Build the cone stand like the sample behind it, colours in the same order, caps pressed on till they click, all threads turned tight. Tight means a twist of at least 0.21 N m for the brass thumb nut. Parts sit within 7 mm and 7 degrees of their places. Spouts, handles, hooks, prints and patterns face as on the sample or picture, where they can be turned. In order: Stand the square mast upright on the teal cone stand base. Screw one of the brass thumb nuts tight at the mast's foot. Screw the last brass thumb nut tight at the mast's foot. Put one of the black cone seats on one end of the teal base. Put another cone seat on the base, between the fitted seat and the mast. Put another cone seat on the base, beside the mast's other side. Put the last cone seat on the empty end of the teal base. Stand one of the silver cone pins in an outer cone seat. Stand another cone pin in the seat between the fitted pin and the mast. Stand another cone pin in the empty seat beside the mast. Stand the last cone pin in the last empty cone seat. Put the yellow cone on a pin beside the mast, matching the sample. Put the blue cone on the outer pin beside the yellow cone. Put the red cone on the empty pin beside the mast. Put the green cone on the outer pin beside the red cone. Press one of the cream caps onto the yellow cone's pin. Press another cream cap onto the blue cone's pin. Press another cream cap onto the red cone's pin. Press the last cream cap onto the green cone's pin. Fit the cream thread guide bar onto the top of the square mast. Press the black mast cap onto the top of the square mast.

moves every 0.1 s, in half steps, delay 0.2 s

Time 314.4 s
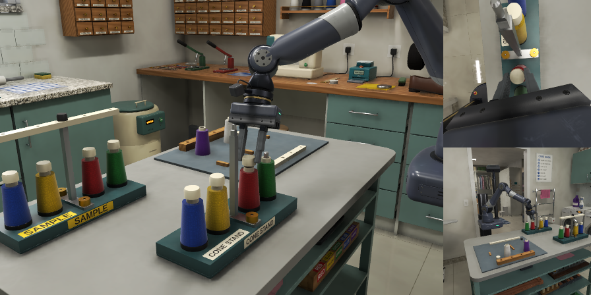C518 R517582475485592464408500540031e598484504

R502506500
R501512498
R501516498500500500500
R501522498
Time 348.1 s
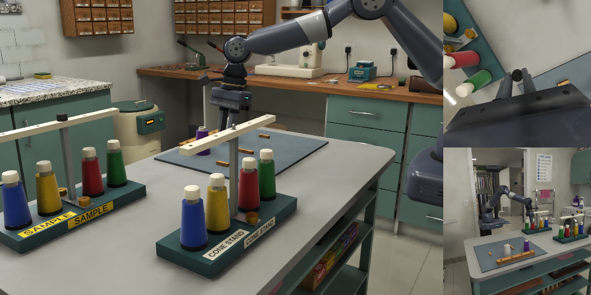C518 R503578514486598487432500573023e591491515

R503432407498490500500
R509430406500490500500
R513432407500492500500
R518438410500492500500
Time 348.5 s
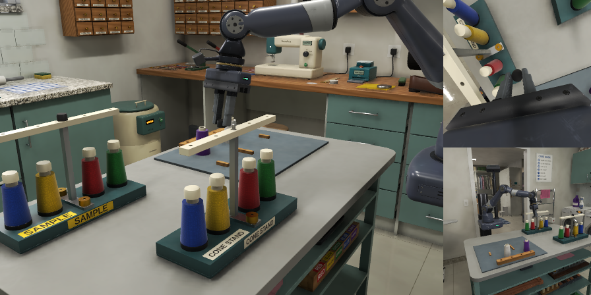C518 R502563494487598486427500568023e593489506

R522444411498492500500
R525460420
R522480435500498500500
R515502460500498500500
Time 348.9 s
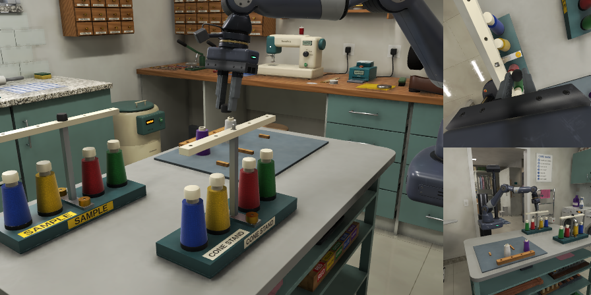C518 R505549473488598485423500563023e596487497

R510518481
R505520495
R504514499
hold
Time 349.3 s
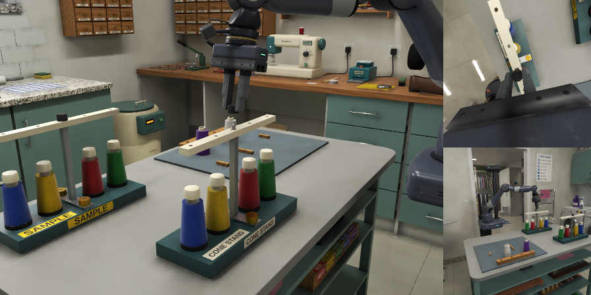C518 R508550463488598485422500563023e597486493

R502500501
hold
hold
hold
R502508501
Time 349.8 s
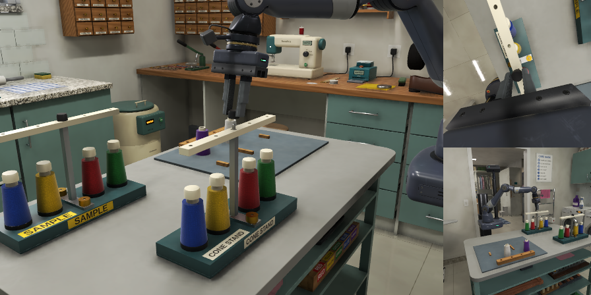C518 R508551463488598485422500562023e597486493

R502518501
R502520500
R502516500
R502514501
R502514501
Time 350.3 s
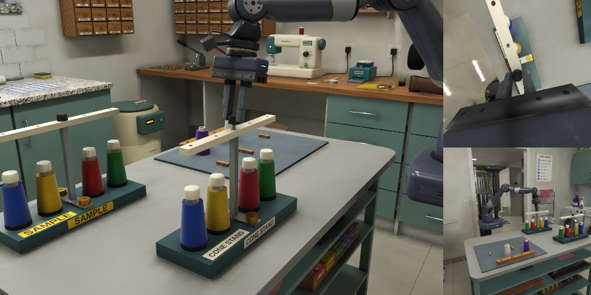C518 R508554463488598485422500562023e597487493

hold
hold
R502500501
hold
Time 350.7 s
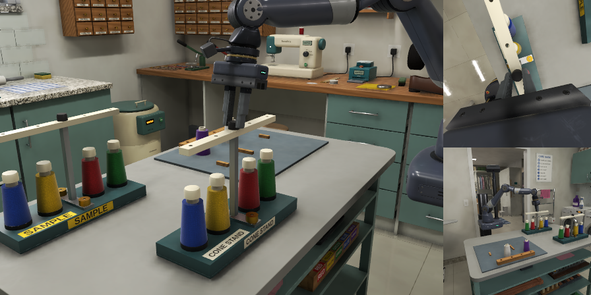C518 R508557463488598485422500562023e597487493

R502500501
R502506501
R500510502
R500516500
R500522500
R500528500
R500534500
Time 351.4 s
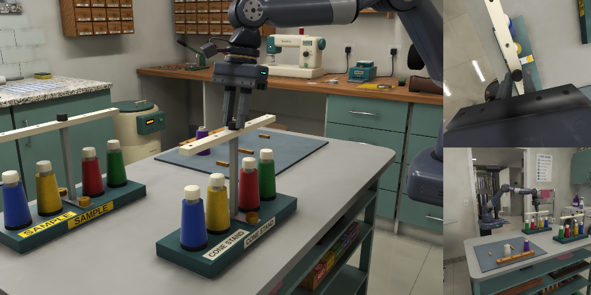C518 R508557463487598485422500562023e596487493

hold
R500534500
hold
hold
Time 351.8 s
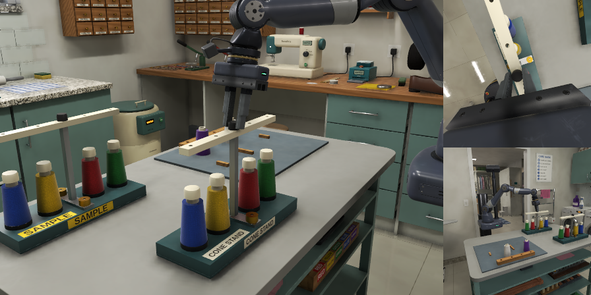C518 R508558463486598484422499562023e597487493

R500522500
R500512502
R502506501
R502500501
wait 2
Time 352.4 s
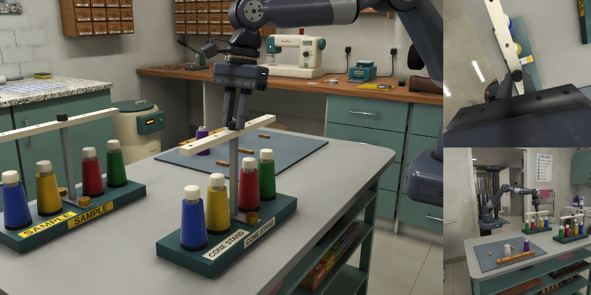C518 R508558463487598485422500562023e597487493

R502498501500500500511
hold
hold
hold
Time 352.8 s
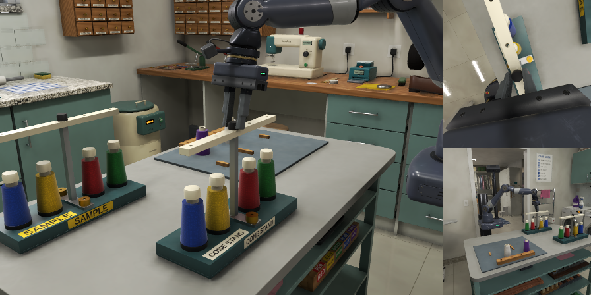C518 R508558463487598485422500562029e597487493

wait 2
R502484501
R507466503
R522444505
R539428509500500500536
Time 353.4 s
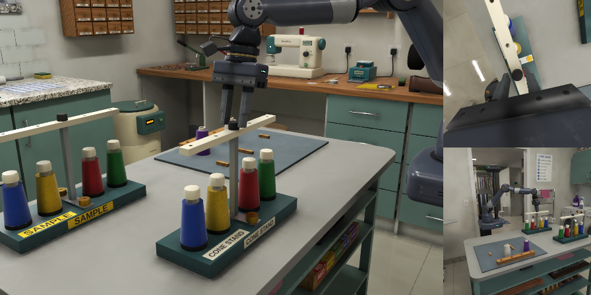C518 R508555463488598485422500562034e597487493

R554426512
R565440514
R561456515
R550470513
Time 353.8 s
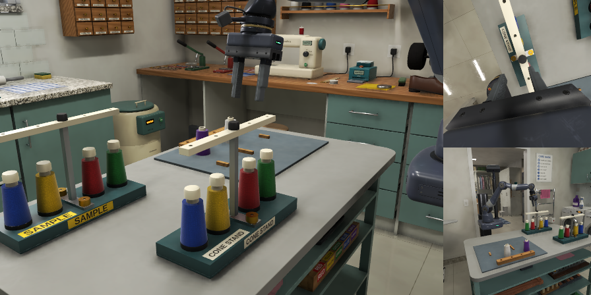C518 R519540465487598485422500562058e608476496

R535482510
R524490507
R513498503
hold
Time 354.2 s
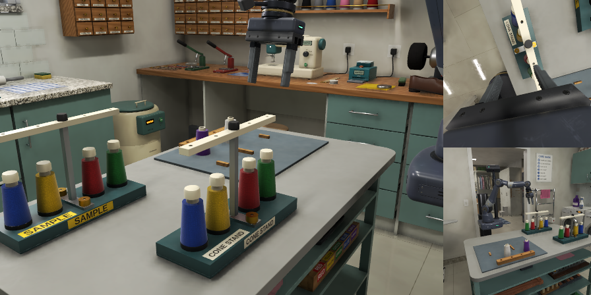C518 R527535467487598485422500562070e616471498

hold
hold
R502498501
hold
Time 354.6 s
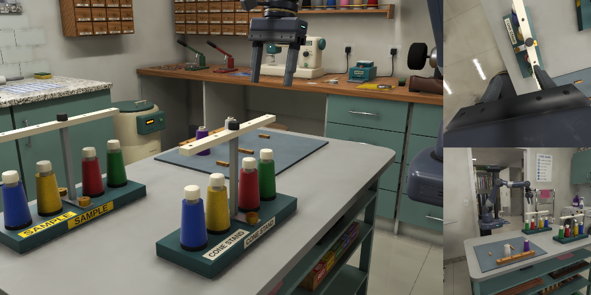C518 R527535467487598485422500562070e617471498

hold
hold
hold
hold
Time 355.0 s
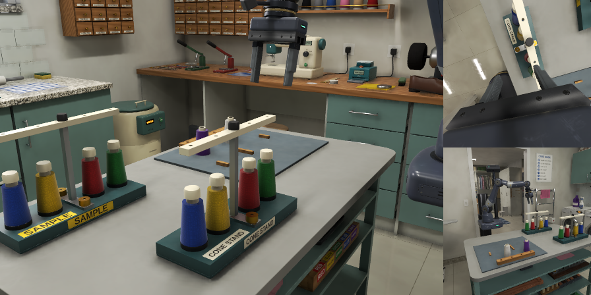C518 R527535467488598485422500562070e617471498

done
